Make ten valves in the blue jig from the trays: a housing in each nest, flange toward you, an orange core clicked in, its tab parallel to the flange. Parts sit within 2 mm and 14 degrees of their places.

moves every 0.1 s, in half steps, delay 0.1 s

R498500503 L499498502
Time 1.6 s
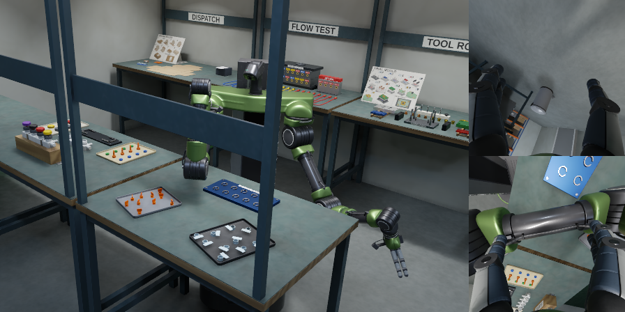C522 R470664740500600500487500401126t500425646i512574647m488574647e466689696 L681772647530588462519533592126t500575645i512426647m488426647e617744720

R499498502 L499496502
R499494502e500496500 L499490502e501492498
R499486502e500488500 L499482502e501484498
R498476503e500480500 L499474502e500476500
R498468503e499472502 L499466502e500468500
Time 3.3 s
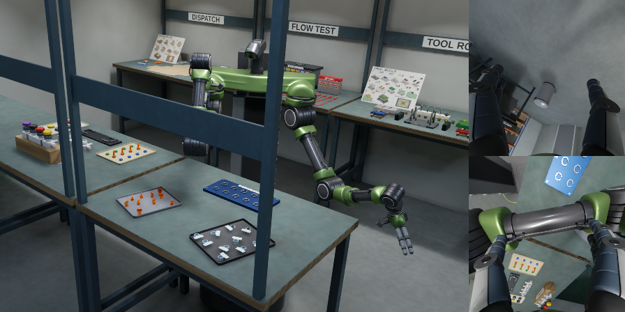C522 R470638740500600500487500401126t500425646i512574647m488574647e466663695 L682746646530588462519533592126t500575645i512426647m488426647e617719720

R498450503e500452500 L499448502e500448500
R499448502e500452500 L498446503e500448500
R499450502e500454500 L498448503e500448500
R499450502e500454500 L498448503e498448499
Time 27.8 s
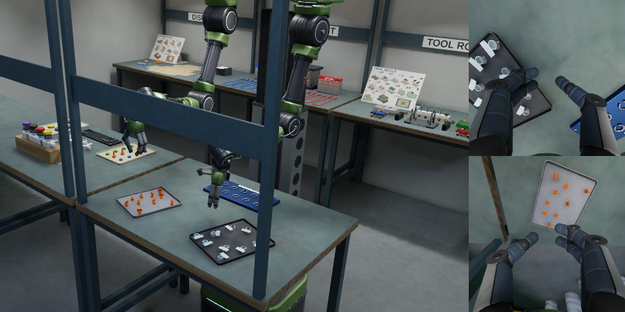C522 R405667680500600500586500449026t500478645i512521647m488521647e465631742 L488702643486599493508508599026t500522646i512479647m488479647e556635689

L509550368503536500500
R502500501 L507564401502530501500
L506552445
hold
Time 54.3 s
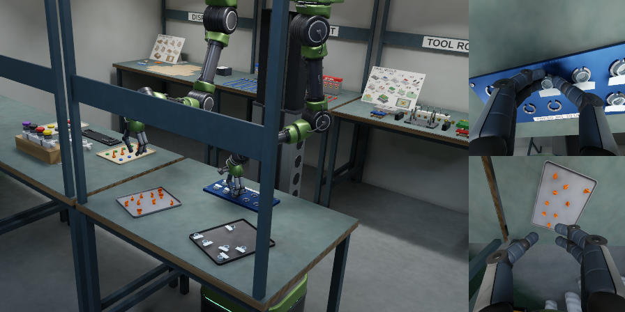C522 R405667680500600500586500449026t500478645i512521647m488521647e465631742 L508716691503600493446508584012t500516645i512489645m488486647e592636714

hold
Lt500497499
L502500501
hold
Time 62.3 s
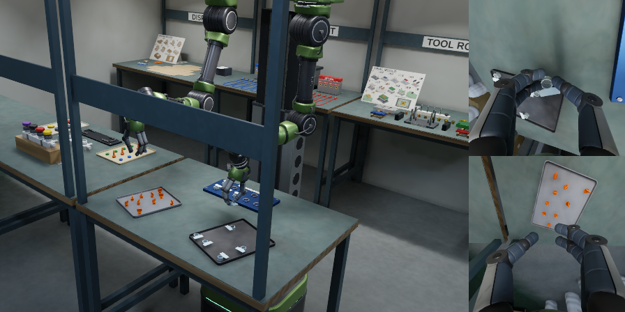C522 R405667680500600500586500449026t500478645i512521647m488521647e465631742 L504705657474594476573535559012t500516645i512489646m488485647e575638707

L500506663522384501500
L500506663518382496500
L499506665514382491500
L501512666509382487500
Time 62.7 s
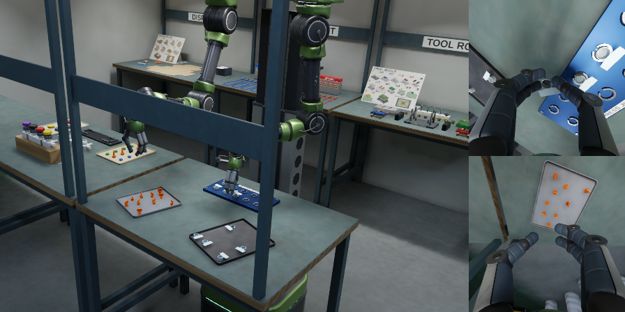C522 R405667680500600500586500449026t500478645i512521647m488521647e465631742 L504706683491596473520529594012t500516645i512489646m488485647e585637711

L501518659506386485500
L501528634504402488500
L499530600502424494500
L500524562501454498500
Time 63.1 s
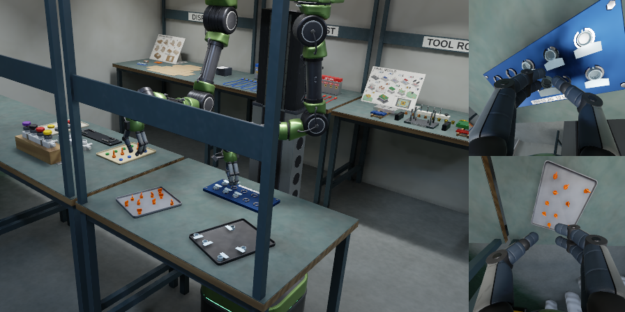C522 R405667680500600500586500449026t500478645i512521647m488521647e465631742 L505709707515596476464528589012t500516645i512489646m488485647e588637707

hold
L502504511502492501500t500497499
Lt500498499i500499500
hold
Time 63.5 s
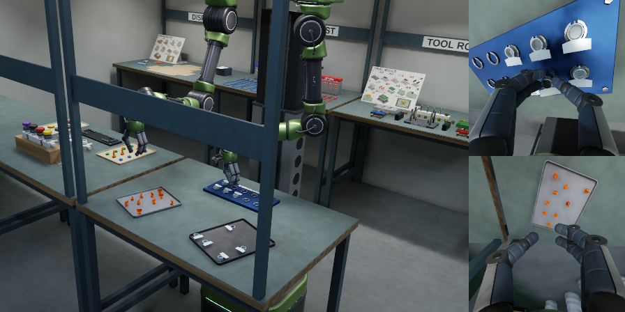C522 R405667680500600500586500449026t500478645i512521647m488521647e465631742 L505712713519596479452528583012t500516645i512489646m488485647e587637705

L502500501500500500500
L503508500
L506520499498498499500
L506524499
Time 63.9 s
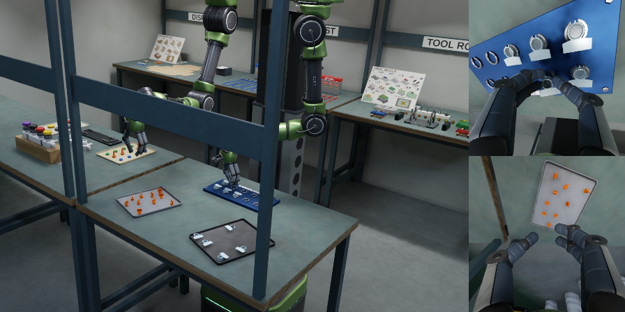C522 R405667680500600500586500449026t500478645i512521647m488521647e465631742 L505712713519596479451528583013t500517645i512489646m488486647e587637705

L503520502498498499500
L502512501504500505500
L503506500512500514500
L508504496521500522500
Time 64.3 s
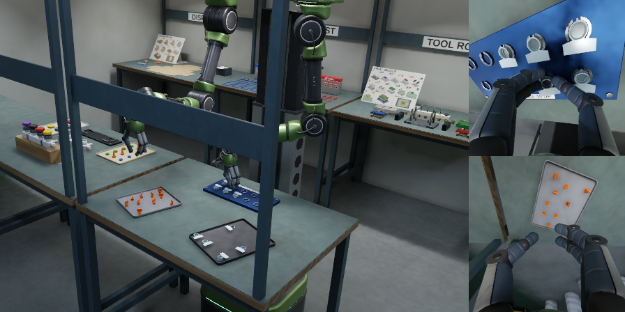C522 R405667680500600500586500449026t500478645i512521647m488521647e465631742 L505715713519596480451527583012t500516645i512489646m488485647e587637705

L509502494527500532500
L509502494522500528500
L507502497514498518500
Lt500497500
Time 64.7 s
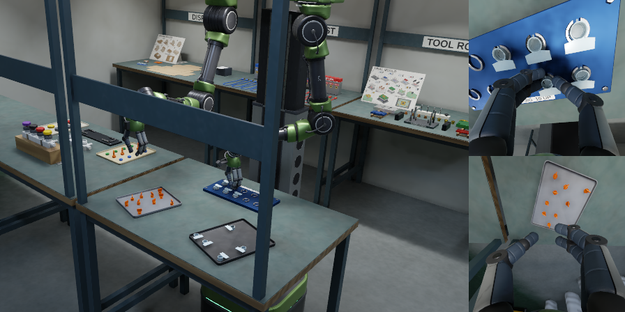C522 R405667680500600500586500449026t500478645i512521647m488521647e465631742 L506715712504600493448508585012t500517645i512489646m488486646e595635707

Lt500496499i500501500
hold
hold
L502500501
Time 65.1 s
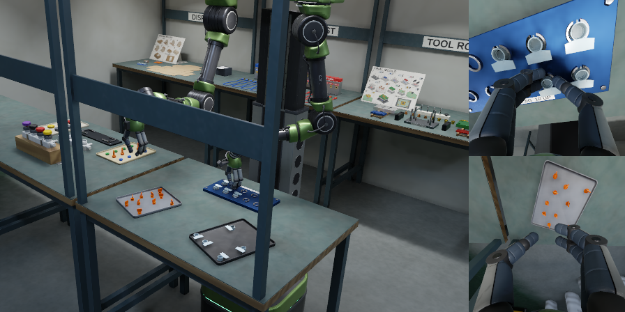C522 R405667680500600500586500449026t500478645i512521647m488521647e465631742 L506715712502600495447506585012t500517645i512489646m488486646e596635708

hold
hold
hold
L502500501
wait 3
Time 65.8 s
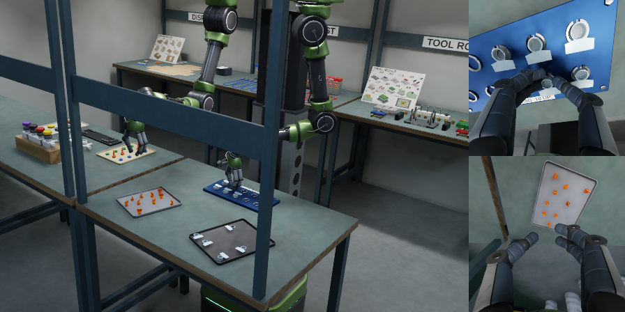C522 R405667680500600500586500449026t500478645i512521647m488521647e465631742 L506715712502600495447506585012t500517645i512489646m488486646e597635708

Lm500505499
Lt500498500m500502500
Lt500501500m500499500
Lt500502500i500498500m500498500
Lt500503500i500496500m500497500
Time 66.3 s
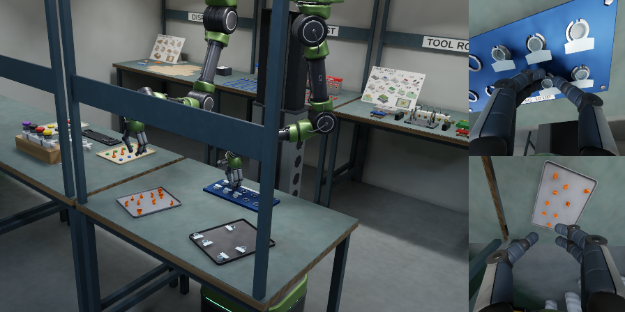C522 R405667680500600500586500449026t500478645i512521647m488521647e465631742 L506715712502600495447506585013t500518646i512489646m488485647e597635708

Lt500504500i500495500m500496500
Lt500504500i500492501m500495500
Lt500502500
Li500495501
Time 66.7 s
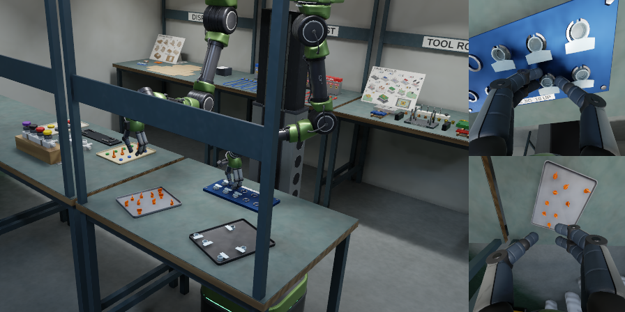C522 R405667680500600500586500449026t500478645i512521647m488521647e465631742 L506715712502600495447506585021t500521646i512485646m488482647e597635708

Li500497500
Li500498500
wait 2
L502482501
L502462501499502502500
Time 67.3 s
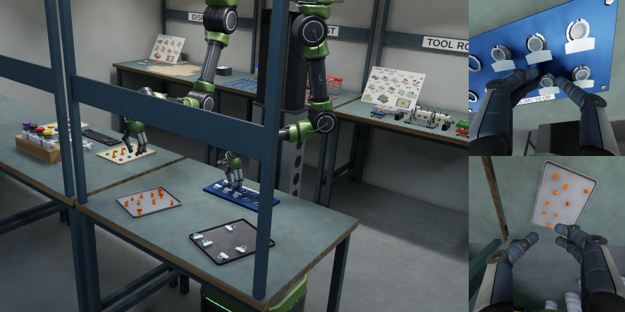C522 R405667680500600500586500449026t500478645i512521647m488521647e465631742 L506715712502600495447506585026t500522646i512479646m488479647e597635708

L504446488499514504500
L507442463499534509500
L512450425495562514500
L516460386491590516500
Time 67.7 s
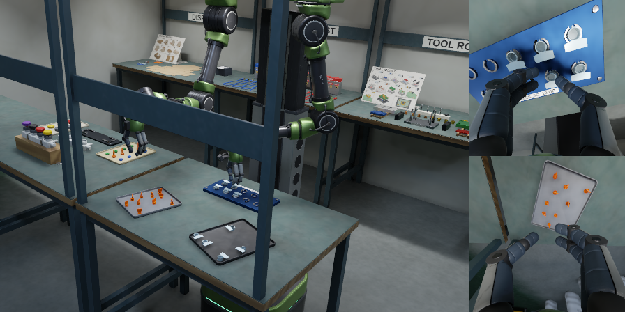C522 R405667680500600500586500449026t500478645i512521647m488521647e465631742 L506707708498600494457505590026t500522646i512479646m488479647e598634710

L519472361483608517500
L522482348473618517500
L524488344462620515500
L524490344453618510500
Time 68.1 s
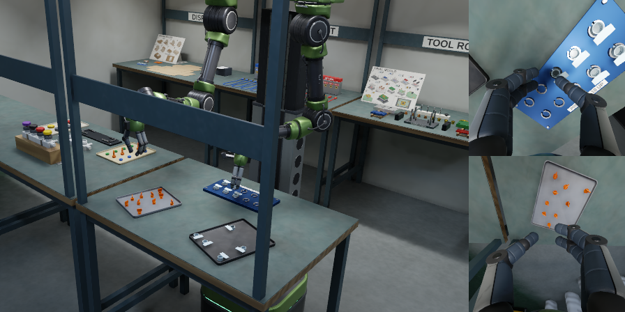C522 R405667680500600500586500449026t500478645i512521647m488521647e465631742 L509703685482598489515514598026t500522646i512479646m488479647e592635716

L526492346450616501500
L524494344448616490500
L522498343456616475500
L519502341469616460500
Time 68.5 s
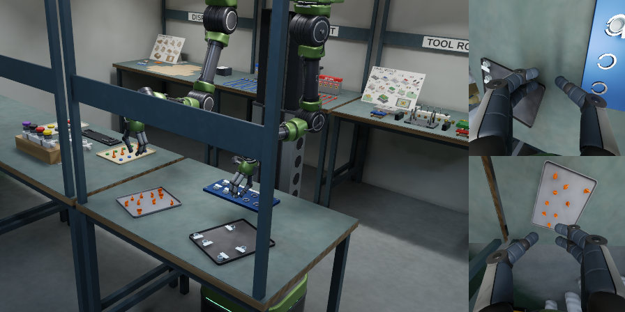C522 R405667680500600500586500449026t500478645i512521647m488521647e465631742 L512701659469593479570537561026t500522646i512479646m488479647e585637715

L517504340484616451500
L517506337493618448500
L518506335498620454500
L520506336500620463500
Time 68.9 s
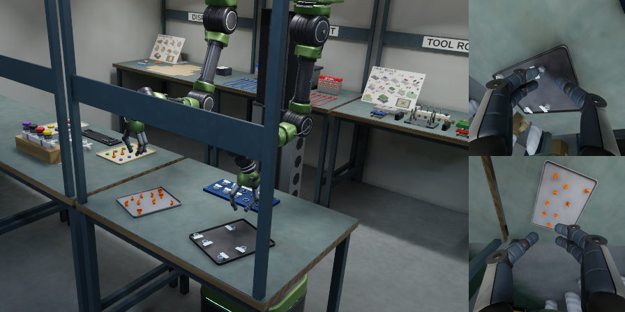C522 R405667680500600500586500449026t500478645i512521647m488521647e465631742 L514702636479597486597523507026t500522646i512479646m488479647e570638703

L521512338501622471500
L520524339502622477500
L519546358506608482500
L513566386508590486500
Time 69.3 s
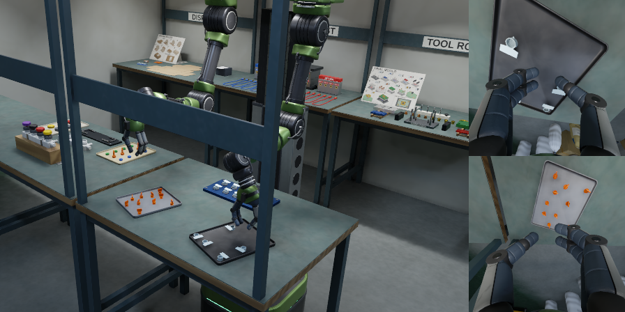C522 R405667680500600500586500449026t500478645i512521647m488521647e466631742 L517705609491600499582507443026t500522646i512479646m488479647e560635688

L508560427506560492500
hold
L501514488498514499500
hold
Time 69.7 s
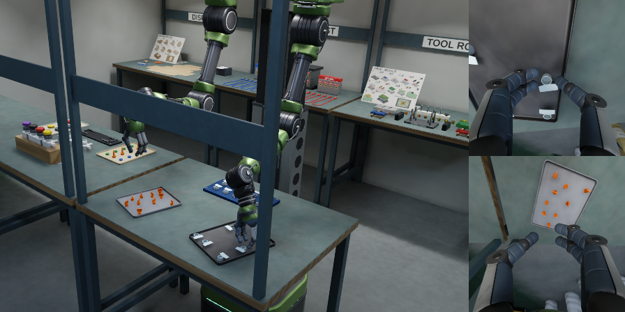C522 R405667680500600500586500449026t500478645i512521647m488521647e466631742 L519714594499600507553506415026t500522646i512479646m488479647e555631676

L500500503
hold
L499502502
L496510502
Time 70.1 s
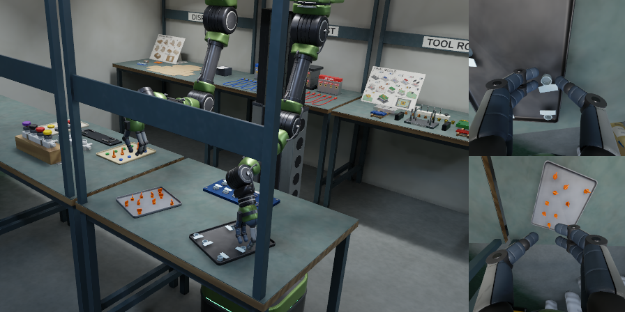C522 R405667680500600500586500449026t500478645i512521647m488521647e466631742 L519715594499600506551505414026t500522646i512479646m488479647e555631676

L493518503
L495520504
L498518503
hold
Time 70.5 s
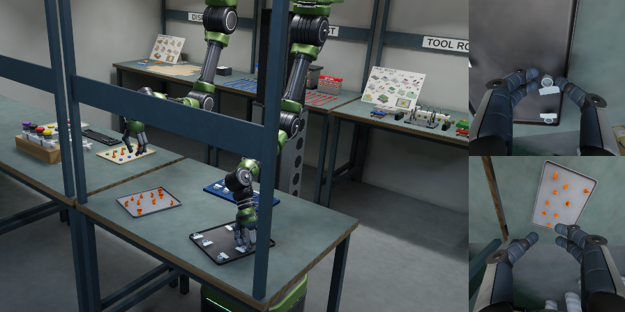C522 R405667680500600500586500449026t500478645i512521647m488521647e466631742 L519718594499600506551505414026t500522646i512479646m488479647e554630675

hold
Lt500501500
Lt500502500
hold
Lt500499500i500501500m500502500
Lt500496500i500505500m500505500
hold
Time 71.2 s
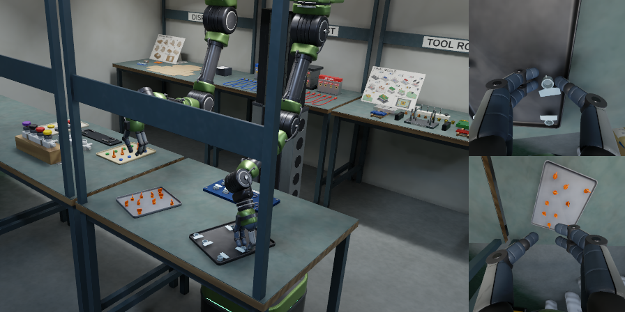C522 R405667680500600500586500449026t500478645i512521647m488521647e466631742 L518719594499600505551505414025t500521645i512479646m488479647e553630674

L502498501t500496500i500505500m500505500
Lt500496500i500505500m500505500
Lt500496500i500504500
Lt500499499i500501499m500502499
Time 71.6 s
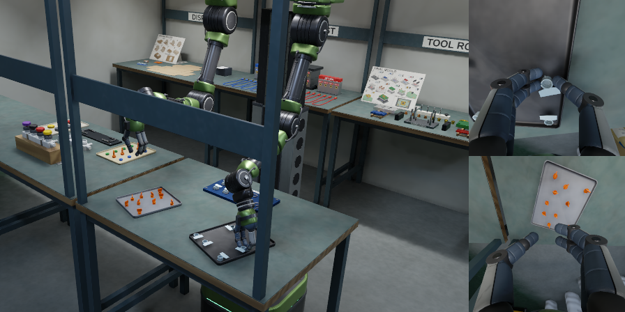C522 R405667680500600500586500449026t500478645i512521647m488521647e465631742 L518719594499600505551505414015t500517645i512485647m488485647e553630674

Lt500497498i500501499m500503498
hold
L502488501t500496499i500502500m500505499
L500474503
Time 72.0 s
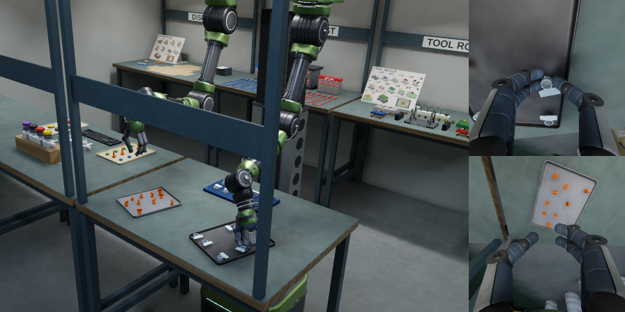C522 R405667680500600500586500449026t500478645i512521647m488521647e466631742 L518719594499600505551505414013t500516644i512487646m488485646e553630674

L500458517500488500500m500505499
L500444537502468501500
L499446573502438504500
L498454608503410507500
